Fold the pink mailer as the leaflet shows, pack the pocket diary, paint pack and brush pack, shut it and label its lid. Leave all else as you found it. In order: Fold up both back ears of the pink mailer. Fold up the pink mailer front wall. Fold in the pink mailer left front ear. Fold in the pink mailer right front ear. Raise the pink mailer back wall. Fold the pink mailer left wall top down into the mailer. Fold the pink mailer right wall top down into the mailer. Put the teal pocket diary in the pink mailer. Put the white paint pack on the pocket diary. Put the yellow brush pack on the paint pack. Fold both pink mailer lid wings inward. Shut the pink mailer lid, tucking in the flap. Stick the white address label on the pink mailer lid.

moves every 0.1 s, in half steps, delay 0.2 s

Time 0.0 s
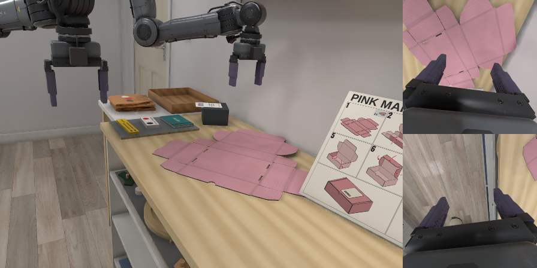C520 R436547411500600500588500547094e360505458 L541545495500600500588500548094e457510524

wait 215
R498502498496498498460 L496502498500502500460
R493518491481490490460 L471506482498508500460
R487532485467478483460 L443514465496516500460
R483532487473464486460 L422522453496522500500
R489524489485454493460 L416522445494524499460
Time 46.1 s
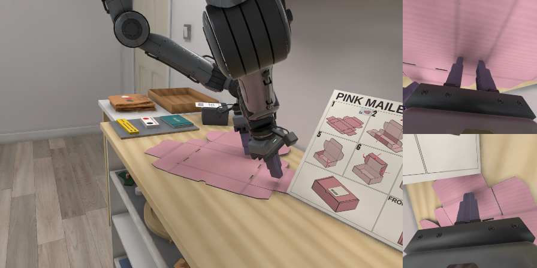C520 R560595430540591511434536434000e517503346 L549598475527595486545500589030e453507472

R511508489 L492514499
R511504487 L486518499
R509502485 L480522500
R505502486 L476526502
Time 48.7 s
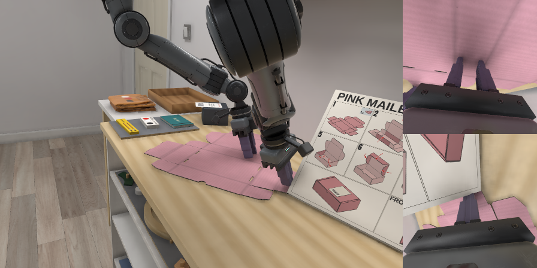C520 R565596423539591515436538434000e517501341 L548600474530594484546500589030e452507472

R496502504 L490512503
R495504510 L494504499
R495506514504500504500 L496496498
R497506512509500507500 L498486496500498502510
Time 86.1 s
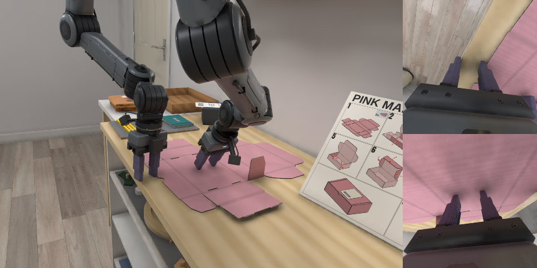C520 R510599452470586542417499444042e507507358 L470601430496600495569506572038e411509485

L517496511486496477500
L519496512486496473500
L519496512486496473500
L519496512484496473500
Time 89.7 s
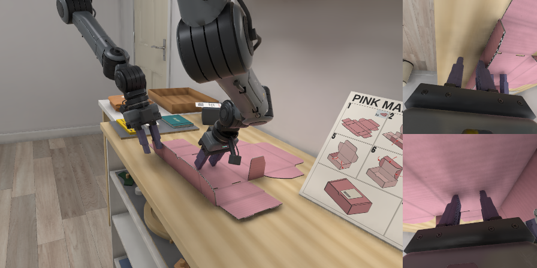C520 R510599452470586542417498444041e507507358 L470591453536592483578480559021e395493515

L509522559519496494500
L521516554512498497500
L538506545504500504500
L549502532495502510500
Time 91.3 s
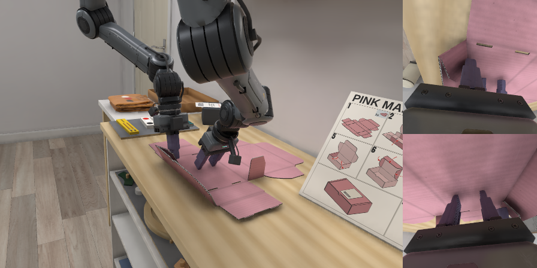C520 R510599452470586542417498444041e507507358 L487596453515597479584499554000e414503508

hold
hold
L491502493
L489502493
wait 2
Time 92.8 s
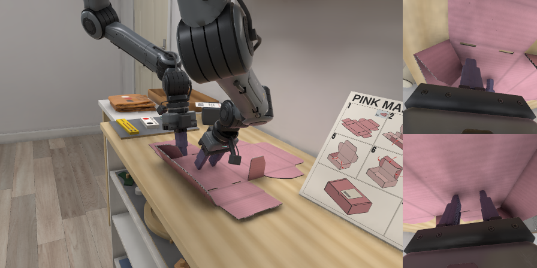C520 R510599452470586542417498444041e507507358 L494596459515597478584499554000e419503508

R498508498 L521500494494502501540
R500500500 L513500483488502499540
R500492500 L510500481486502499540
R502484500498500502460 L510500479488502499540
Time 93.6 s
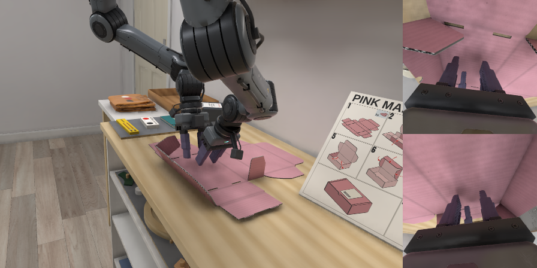C520 R511595451467586539418494444040e509507359 L503596455514593467585505552051e427504505

R539460425 L510506481
R537462421500500500500 L507506485
R527472422497502490500 L505506488
R518482425494506477500 L503506490
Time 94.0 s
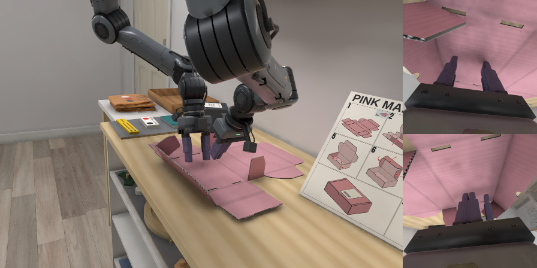C520 R518586439468586539417494444000e512505346 L505597451514593465585506552050e429505503

R510490427490508471500e469480417 L501508494
R506492428491508469500e465476419 L498510498
R498494434493508469500 L498510502
R486496435494508471500 L496512500
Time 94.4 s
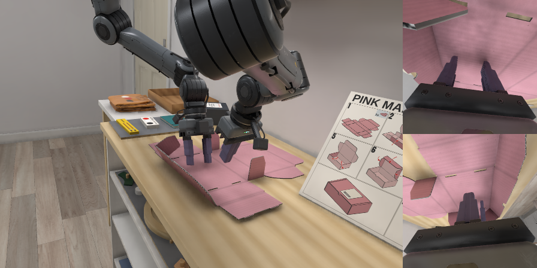C520 R522581422482592535415504447000e509500329 L506598449514593465585506552050e431506501

R463500437502508476500 L494512499
R441506441510506483500 L490516497
R433510444511506483500 L488518497
R438516453511506483500 L486520497
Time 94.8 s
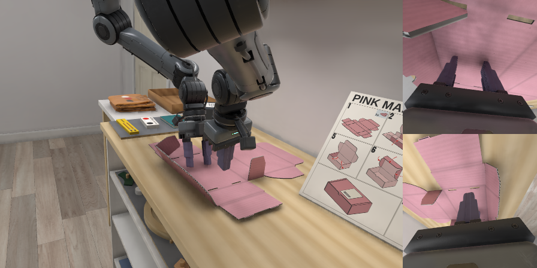C520 R519580408504594533415520452000e501492310 L506599449515592465585506552050e430506501

R453530464507502489500
R472544480
R487548493
R496546500 L486520497
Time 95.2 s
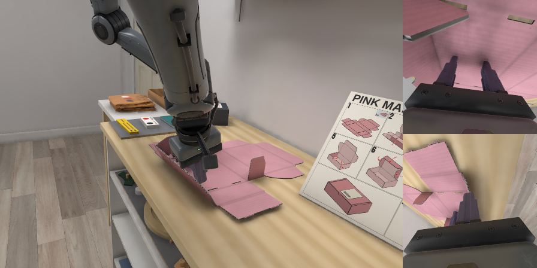C520 R506584397515591539416532456000e492484300 L506600449517592466585504552051e429506501

R511542517500502500500
R526536530
R543520536500500500500
R555508535498498502500
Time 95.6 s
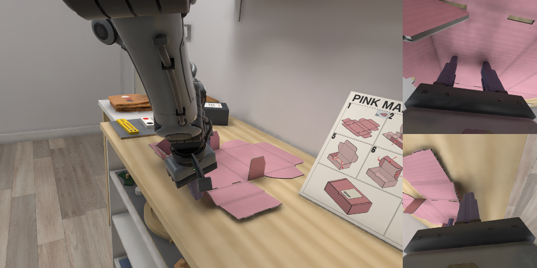C520 R506594398515591539416533457000e489489304 L506600449517592466585504552051e429506501

R554508547491496511500
R548512570486494521500
R525510588486492527500
R482500569482492529500
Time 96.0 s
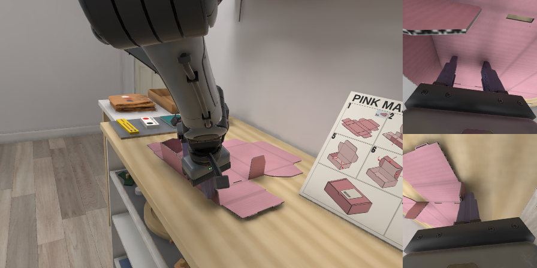C520 R514596404510593536415527454000e494494311 L506600449517593467585503553051e429505502

R459498553484492523500
R446496544489494517500
R446498521493496511500
R457500506
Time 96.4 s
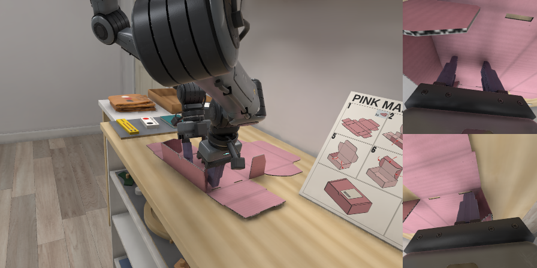C520 R514597420491596526415506448000e499504331 L506600449517593466585503552050e429506501

R474500498
R486500497500500502500
hold
hold
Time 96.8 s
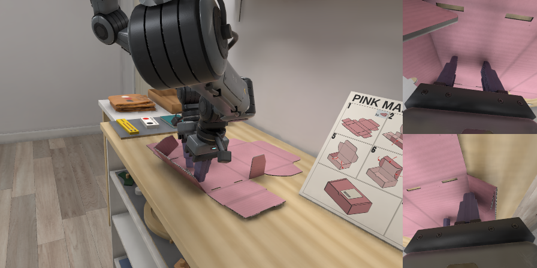C520 R506596423487597522416501446000e496506335 L506600449517593466585504552051e429506501

R520498498
R548492498500500500540
R575478490500500500540
R582468479498500500540
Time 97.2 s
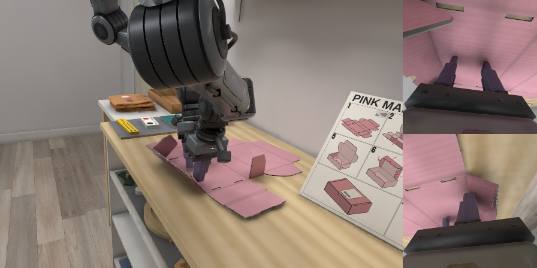C520 R507596424486596522416500446000e497506335 L506600449517593466585503552051e429506501

R580458475498500500540
R570448482496498500540
R562444503490492495540
R560446529487490493540
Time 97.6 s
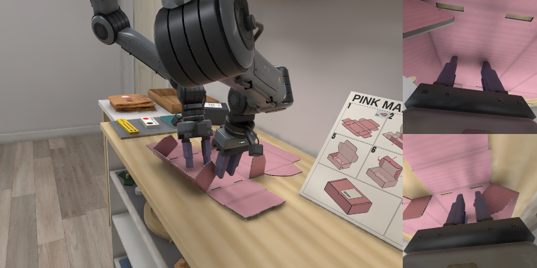C520 R524589421486597522416500446030e505504336 L506600449517593466585503552051e429506501

R556464553489492493535
R553488567492496495500
R546506568494498497500
R543518562494500497500
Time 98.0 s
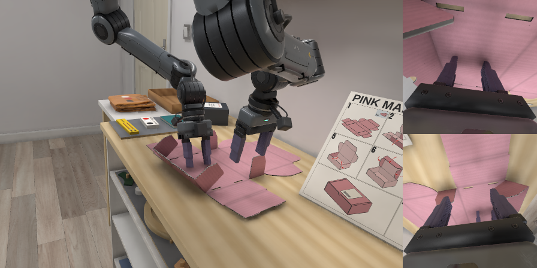C520 R538578426490598515419500442088e515503348 L506600449517593466585504552050e429506501

R527536540490500497500
R509550517488500497500
R498556502488500497500
R493550493488500497500
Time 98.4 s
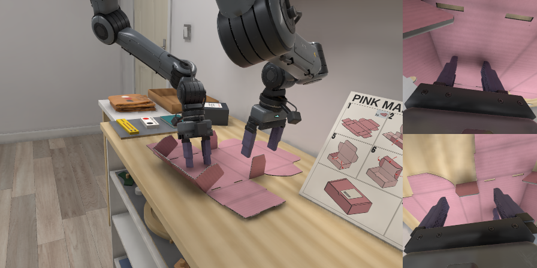C520 R547582439491599509419498441094e523501365 L506600449517593466585504552050e429506501

R485526489
R477504482498500500500
R476490480498500502500
R478484480
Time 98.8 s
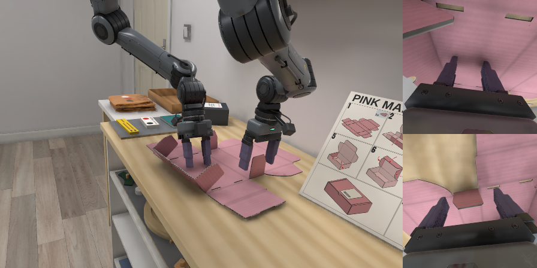C520 R546592439492600501419495441094e522500370 L506600449517593466585504552051e429506501

R477482482498500504500
R472484478496500506500
R468482477493498507500e484508501
R466484475493498509500
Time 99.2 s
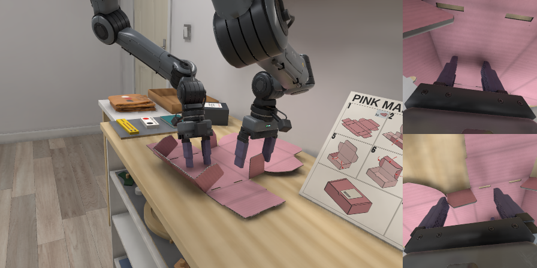C520 R542588436492600501419494441094e520502366 L506600449517593466585504552050e429506501

R468488477
R471492483496498506500e508496499
R473492486495498508500e555470493
R468498473493500509500e572460484
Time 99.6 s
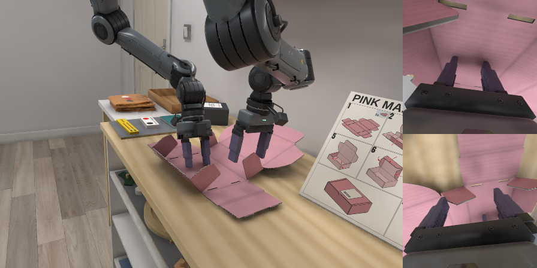C520 R537584433488599498420489441094e517503365 L505600449516593466585504552050e429506501

R463500459491500509500e546474482
R453504458491500511500e519488484
R449512460491500513500e511492489
R455518462491500511500e511494493
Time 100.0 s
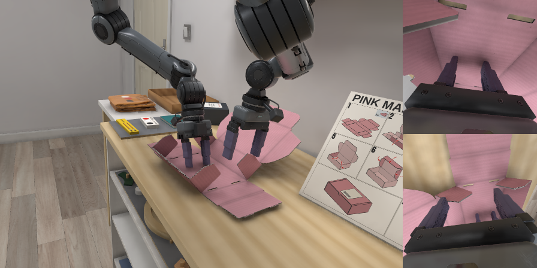C520 R532581429486599496420486441094e528497362 L505600449516593466585504552050e429506501

R461522467493500509500e510494495
R468524473e506494495
R480526480498500502500e503496492
R487526487500500496493e499500486
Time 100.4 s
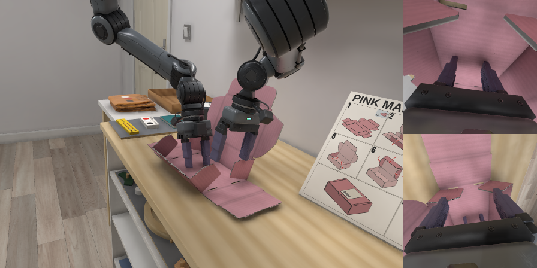C520 R524582424482598493421481441093e531495358 L505600449516593466585504552050e429506501

R493524491505502492500
R500522496505502492482
R498526496503502494500
R496530498503502494471
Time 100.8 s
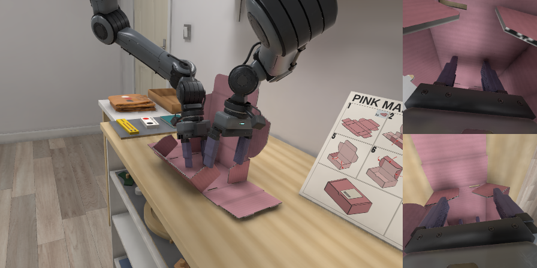C520 R521584422486599496421487441093e531495353 L505600449516593466585504552050e429506501

R492528497504500494500
R490526497504500494490
R490528497503502494500
R490524497503500494500
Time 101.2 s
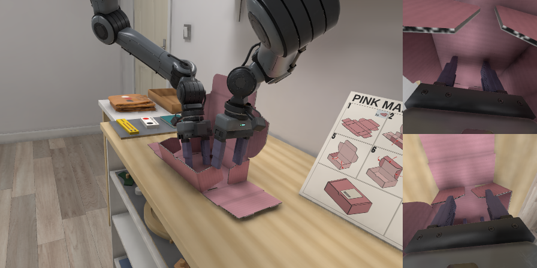C520 R524585423490600500420492441062e531495352 L505600449516593466585504552050e429506501

R490526495502500496500
R490526495502500498500
hold
hold
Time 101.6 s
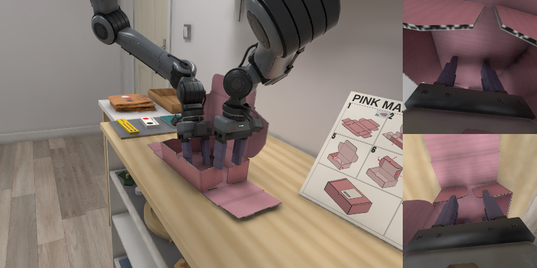C520 R524586424494600502419497441052e530495350 L505600449516593466585504552050e429506501

R489528493502500496500 L494516497
R488528497505500492494 L496512498
R488528495505500490500 L500506500
R486528495505500490500 L504500500
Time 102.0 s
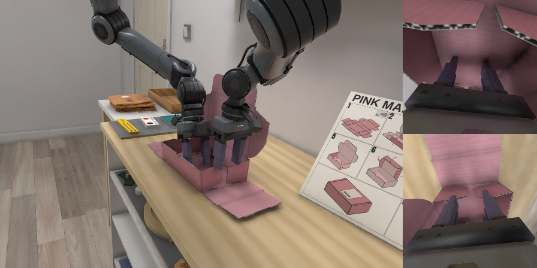C520 R524586425496600505419500441051e530495349 L505600449516593466585504552050e429506501

L504494500
R489524491 L502486500498500502460
L496472502498500502460
L491460507502500502460
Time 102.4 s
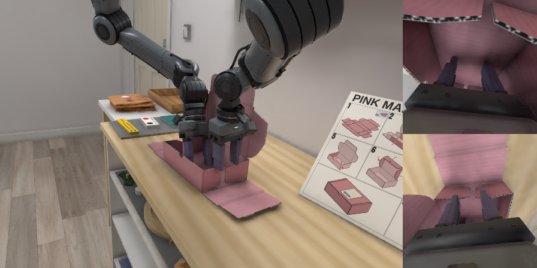C520 R524587426503600509419508441044e529495346 L506599449515593465585506552050e430506501

L480452524512496505500
L471450540521490510500
L463450553529488513465
L461452557529484515500
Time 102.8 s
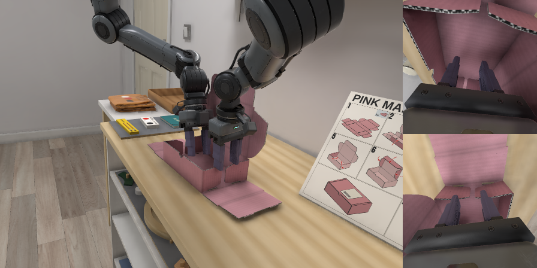C520 R524587426503599509419508441044e529495346 L505590452513594469584506553035e428505504

L461466561521466514500
L461482561513448513500
L459494561509440515500
L461500559507438513500e476502498
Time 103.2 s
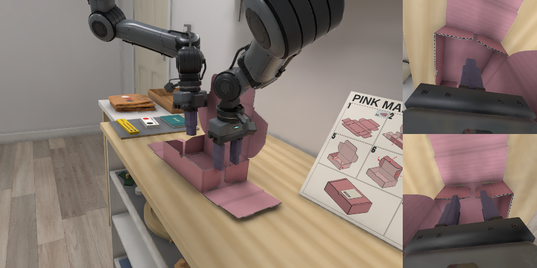C520 R524587426503599509419508442044e529495346 L498580464508599489574502567000e424504506

L461508557505436510500
L459514555503434506500
L459518553504432504500
L459520555504434504500
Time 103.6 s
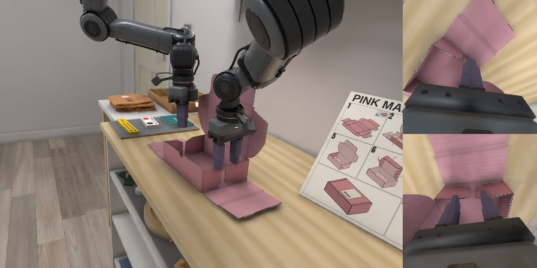C520 R524587426504599509419508442044e529495346 L490579478503600496535503594000e417504506

L461524557503442506500
L459532557505454506500
L461540555505470506500
L464544551505482506500
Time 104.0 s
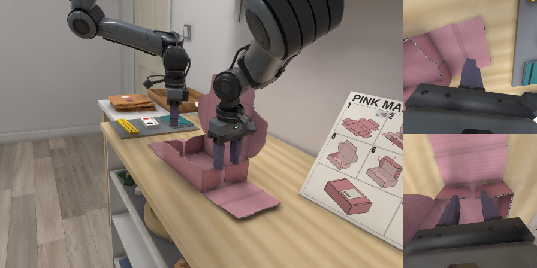C520 R524587426504599509419508442044e529495346 L482583490500600499487501599000e408503506

L470542544503488506500
L475538532504492504500
L487534515502496502500
L492528503
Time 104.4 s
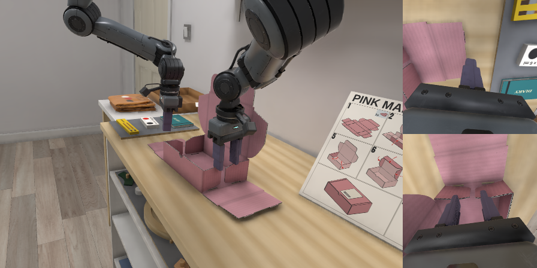C520 R524587426504599510419508442044e529495346 L475592502495600503470496595000e404500508

L496516500
hold
hold
hold
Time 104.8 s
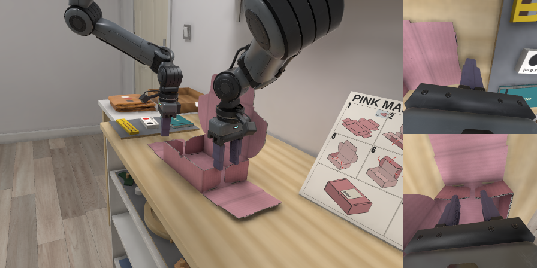C520 R524587426503599510419508442044e529495346 L473598505494600503468495595000e405500509

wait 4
R493524483 L495508494
R496526482 L493514489500498500500
L493514489
L495510494
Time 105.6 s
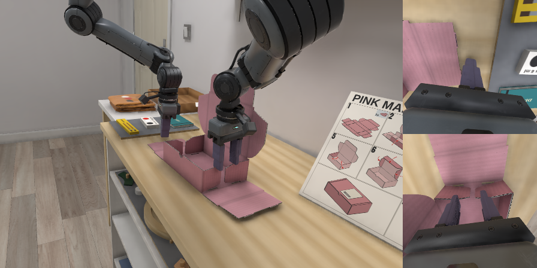C520 R524587426503599510419508442043e529495346 L473599504494600504468495595000e405500509

L498508496
L501508494
L501508492
L499506492
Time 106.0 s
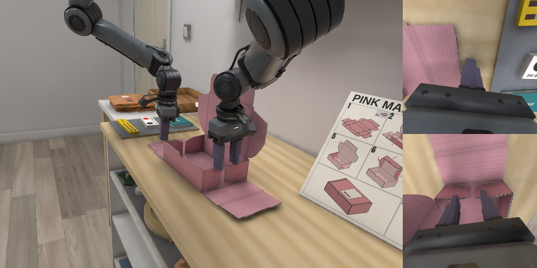C520 R524587426503599510419509442043e529495345 L473601503494600504467495594000e405500509

L503504488
L505504484
L506504480
L506504482
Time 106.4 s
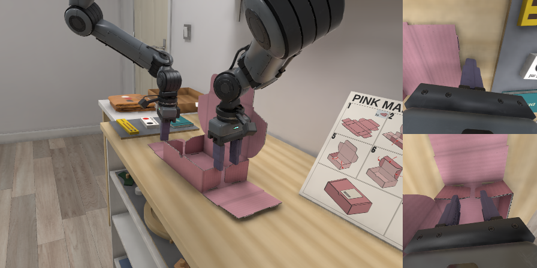C520 R524587426503599510419509441043e529495345 L473601503494600504467494594000e405501508

L501504488498500498500
L501504490500500496500
L501502492503502490500
L501500492503502486500
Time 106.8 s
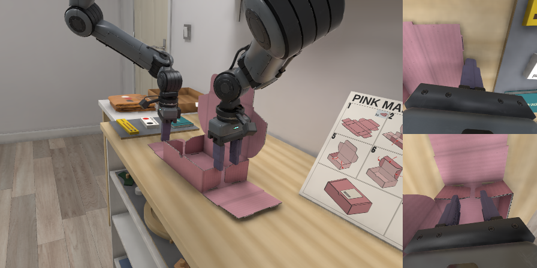C520 R524587426503599510419509441043e529495345 L474602502495600504467494594000e406501508

L501498492504502482500
L499496492504502478500
L499496490504502474500
L499498490504502472500
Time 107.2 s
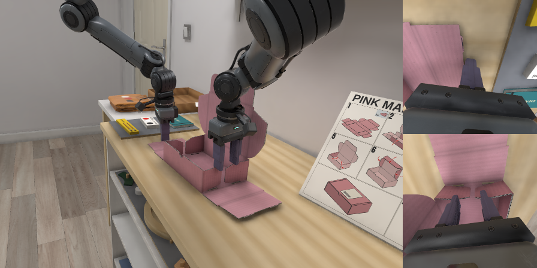C520 R524587426503599510419509441043e529495345 L474601502506600508467494594000e401498511

R495526484 L499498492504502472500
L501496492505500470500
L501494492505500470500
L499494492502500474500
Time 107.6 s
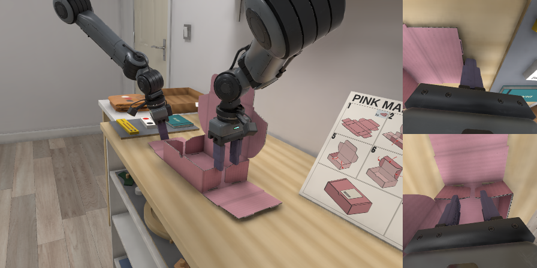C520 R524587426503599510420509441043e529495345 L474601501525596512467497594000e393492516

L499496490499488484500
L497498490497474494500
L499498488496468498500
L499498488492466497500e498510480
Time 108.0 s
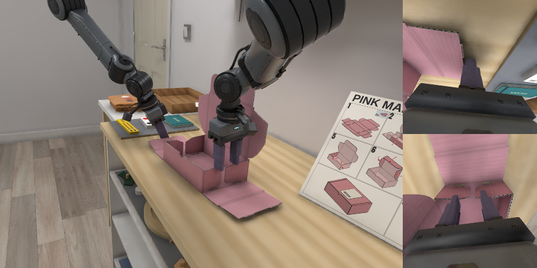C520 R524587426503599510420509441043e529495345 L475600501539591516460501592000e389490515

L503490490474472496500
L506480495454484494500
L509472491445494491500
L510466481443504489515
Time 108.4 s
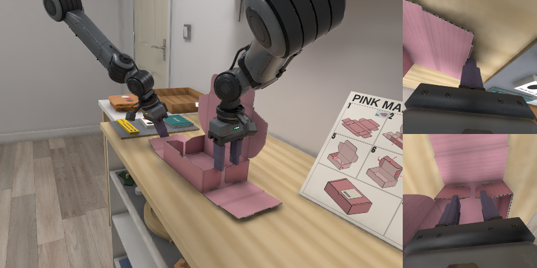C520 R524587426503599510419509441043e529495345 L475598500537592513441513580000e387491512

L513458467446514495500
L516452455455520506534
L521452448473522514500
L523458444490522517540
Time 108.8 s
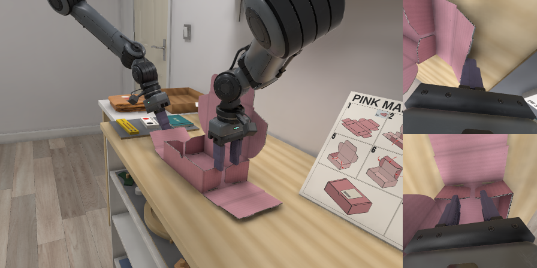C520 R524587426503599510419509441043e529495345 L477590496540588475446545571001e387485520

L527462444504516520527
L531466444514508521500
L533472447520504520500
L533480447525502518500
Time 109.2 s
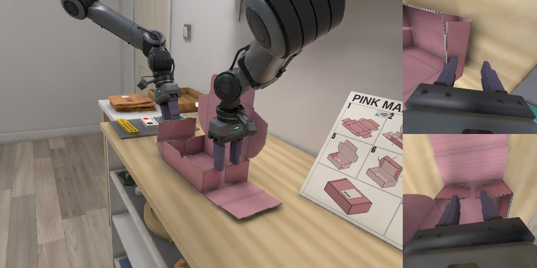C520 R524587426503599510419508441043e529495345 L483581486524591467450541576050e397488523

L535492445523500516500e579542467
L535504445519500512500
L526526454513500509500
L519542465507500507500
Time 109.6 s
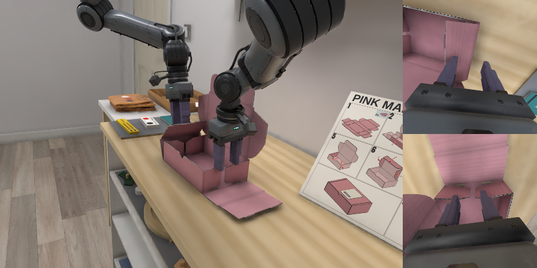C520 R524587426503599510419508441043e529495345 L491577474512598482447522582050e412496518

L508540481
L501530492502500500500
L499528494502500500500
L501528490504500502497
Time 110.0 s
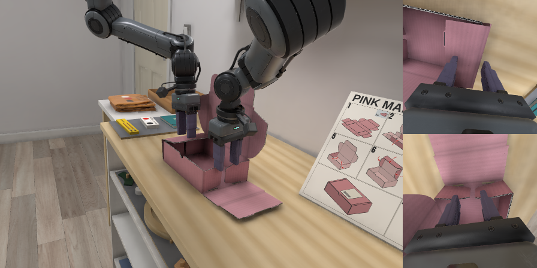C520 R524587426503599510419508441043e529495345 L495584468508599487446516583050e421501511

L503528488504500504500
L503532486504500504496
L501530490
L499524494506500504500
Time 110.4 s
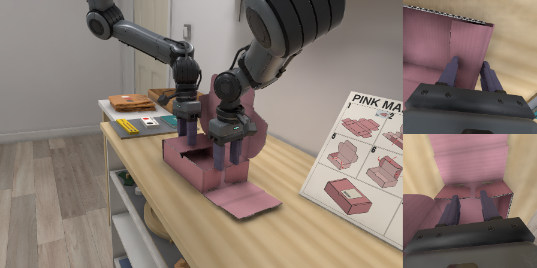C520 R524587426503599510419508441043e529494345 L496590467507599489446513583046e423502509

L496516498515500511500
L494506499525500516500
L494502501529500518500
L492502505529500518497
